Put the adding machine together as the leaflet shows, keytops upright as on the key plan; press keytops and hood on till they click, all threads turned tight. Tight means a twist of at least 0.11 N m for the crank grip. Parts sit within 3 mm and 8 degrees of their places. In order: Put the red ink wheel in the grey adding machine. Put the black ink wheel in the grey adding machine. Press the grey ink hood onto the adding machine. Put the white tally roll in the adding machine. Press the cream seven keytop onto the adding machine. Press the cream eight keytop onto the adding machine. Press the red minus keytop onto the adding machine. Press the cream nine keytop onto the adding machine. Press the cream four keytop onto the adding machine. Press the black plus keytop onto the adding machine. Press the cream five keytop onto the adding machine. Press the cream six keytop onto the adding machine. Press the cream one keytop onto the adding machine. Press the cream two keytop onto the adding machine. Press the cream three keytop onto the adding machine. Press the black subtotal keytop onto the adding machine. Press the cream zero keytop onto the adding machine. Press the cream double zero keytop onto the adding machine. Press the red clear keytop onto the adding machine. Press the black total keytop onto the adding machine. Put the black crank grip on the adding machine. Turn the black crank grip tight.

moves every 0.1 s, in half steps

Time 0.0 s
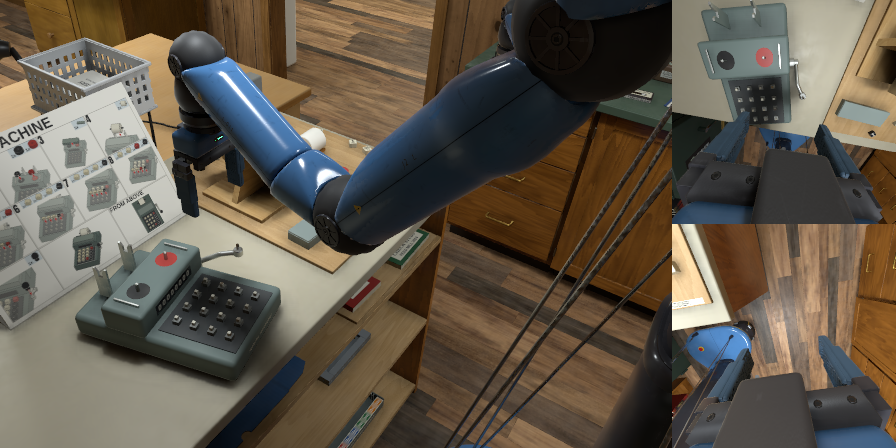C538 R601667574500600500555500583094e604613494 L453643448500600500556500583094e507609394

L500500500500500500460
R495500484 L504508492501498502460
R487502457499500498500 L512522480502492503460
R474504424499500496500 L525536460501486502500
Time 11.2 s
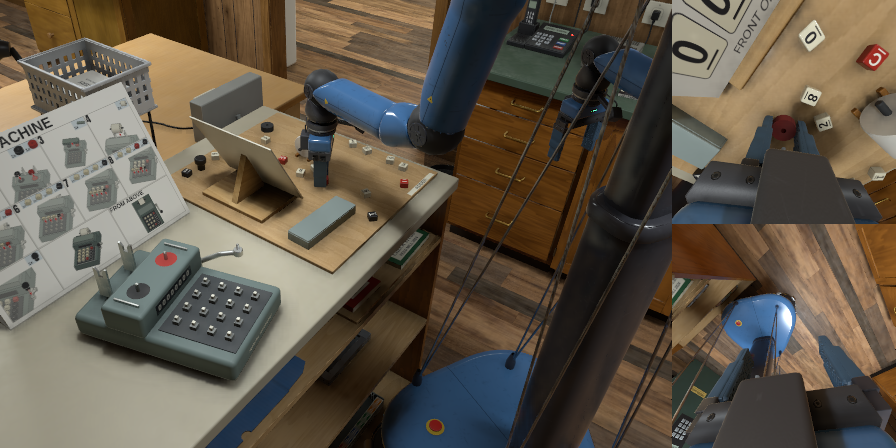C538 R637676544500600500588500547094e675614473 L495696540500600500509500600032e545625479

L501472496
L499456482500498502500
L498446462500492502500
L494444426501484504500
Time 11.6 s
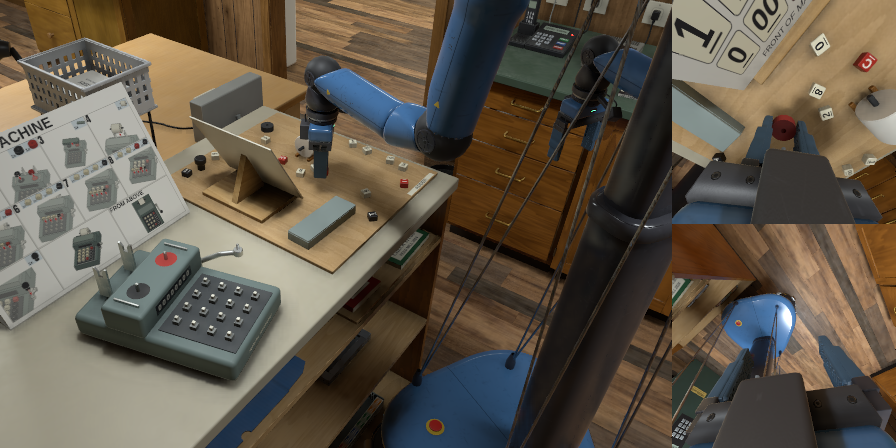C538 R637676544500600500588500547094e675614473 L495686534499600501505499600032e548626475

L492446396501478506500
L487452381503474506500
L481458378503470506500
L471460379503468506500
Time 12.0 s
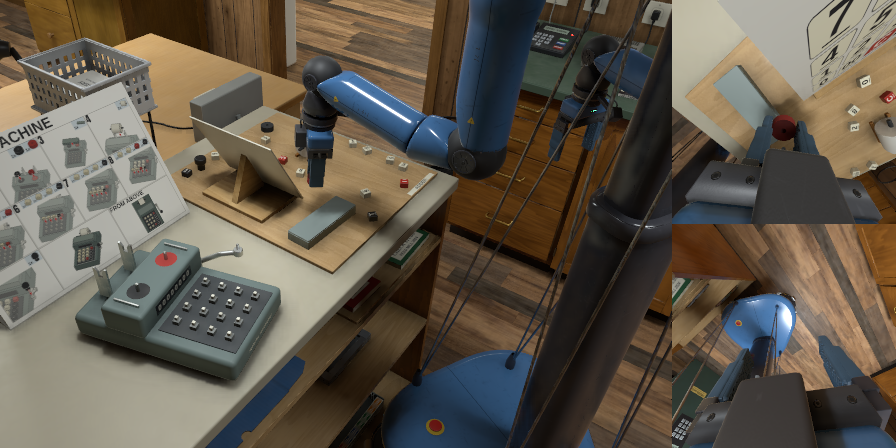C538 R637676544500600500588500547094e675614473 L492675508494600503484496599032e560627463

L461460383501468506500
L446464389501466504500
L433470395500464502500
L416476402502462500500
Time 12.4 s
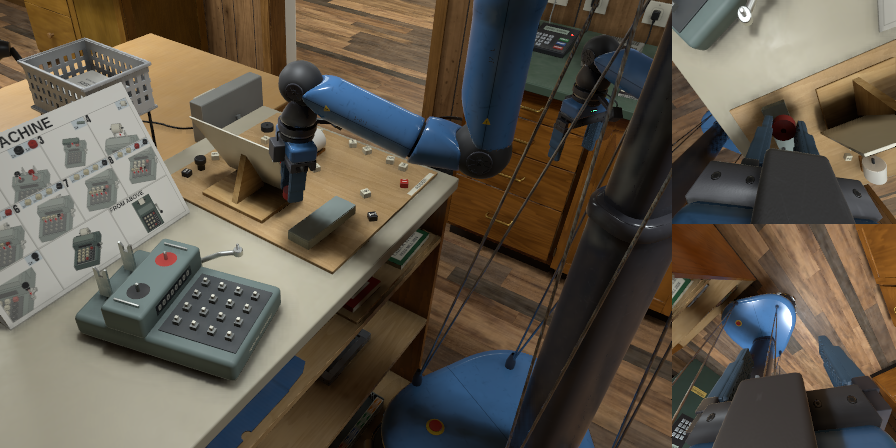C538 R637676544500600500588500547094e675614473 L479668484491600504460493591032e562627464

L405482410502462498500
L398488417499464496500
L392490422497464494500
L391492424497464494500
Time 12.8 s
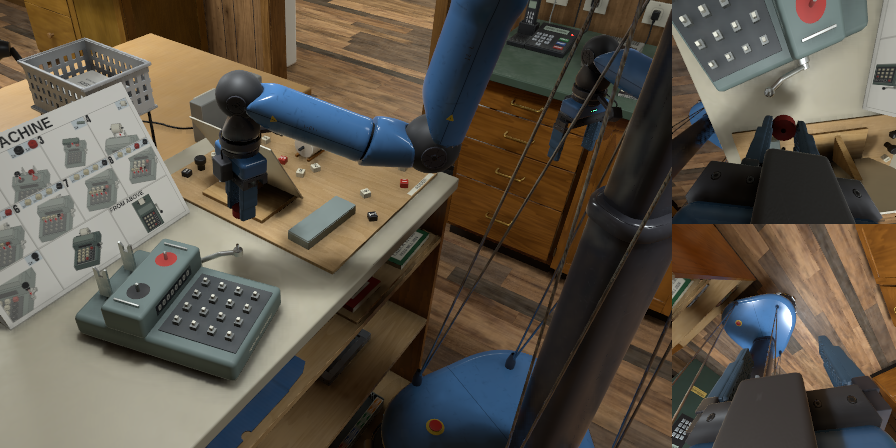C538 R637676544500600500588500547094e675614473 L457665466494600502436495577032e542626465

L391492426499466494500
L393494428499468494500
L400498431497470494500
L418504444497478496500
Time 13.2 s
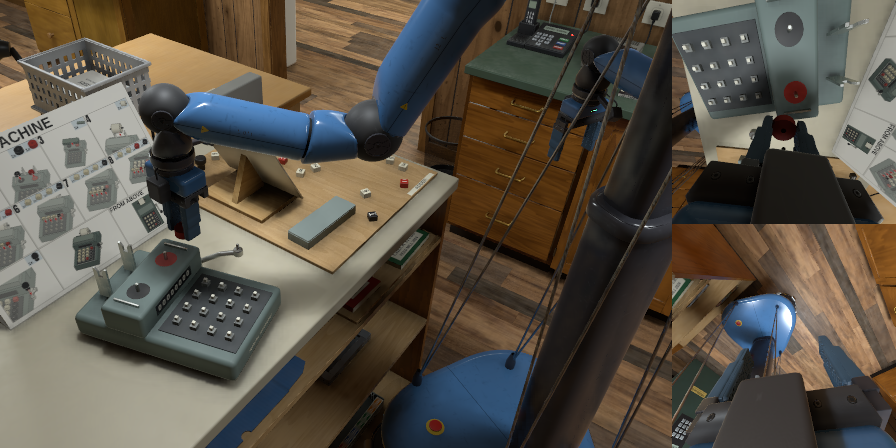C538 R637676544500600500588500547094e675614473 L438665452499600501421499562032e517618461

L443510458498486498500
L470514478
L491516493
L500512500
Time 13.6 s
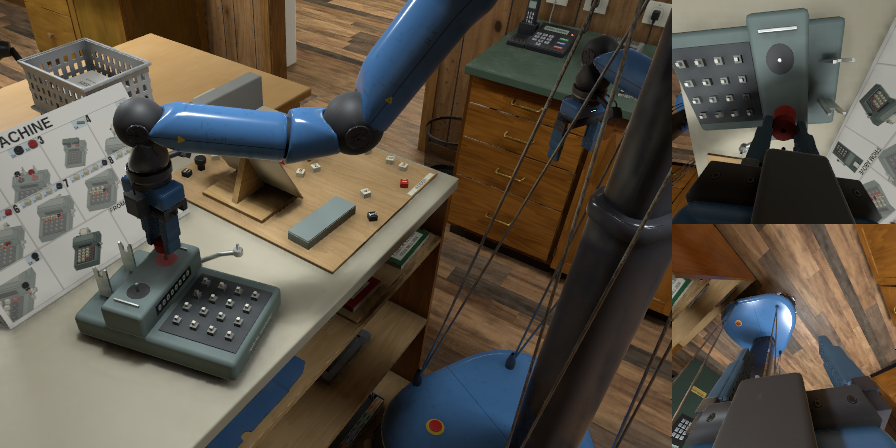C538 R637676544500600500588500547094e675614473 L430668447500600500418500557032e509613458

L500508500
hold
hold
hold
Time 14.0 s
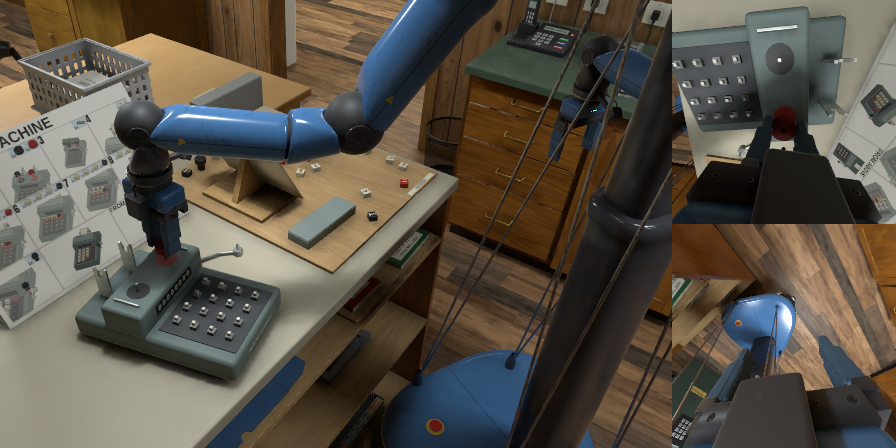C538 R637676544500600500588500547094e675614473 L430669447500600500418500557032e509613458

hold
L498502500
L496506501
L498506500
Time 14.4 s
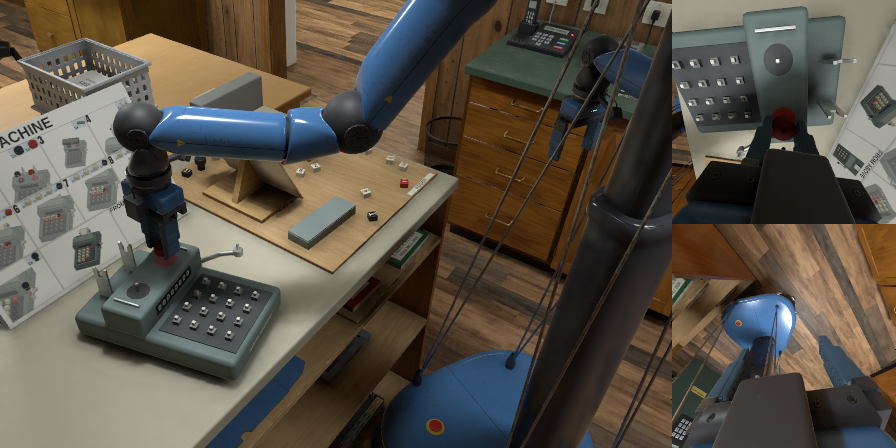C538 R637676544500600500588500547094e675614473 L429670447500600500418500557032e508613458

L500506500
L500512500
L500516500
L500516500
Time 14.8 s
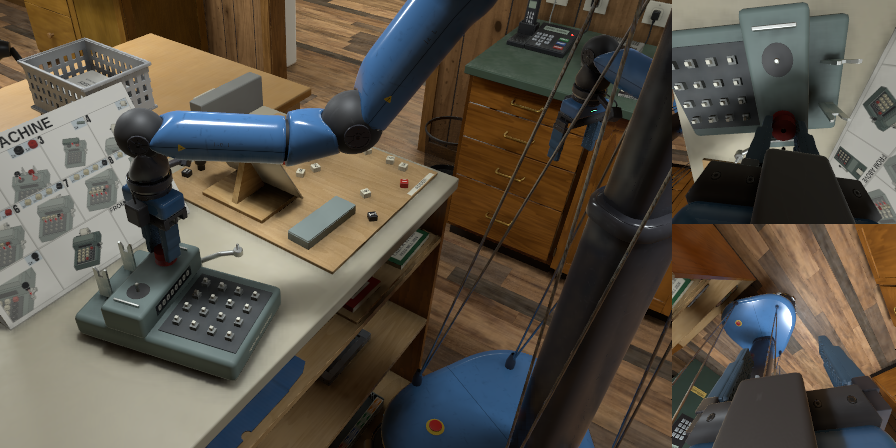C538 R637676544500600500588500547094e675614473 L429673447500600500418500557032e508613458

L500514500
L500510500
L500506500
L500504500
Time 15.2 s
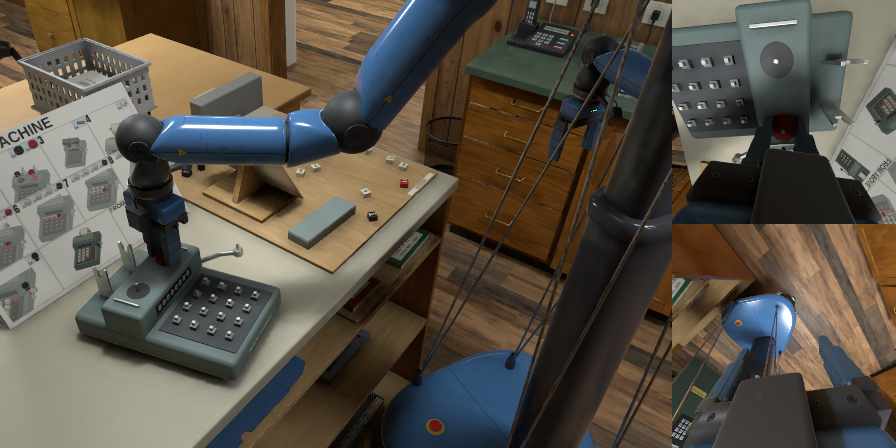C538 R637676544500600500588500547094e675614473 L429675447500600500418500557032e508613458

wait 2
L500500500500498500510
L500498500500498500505
L500498500500500500500
hold
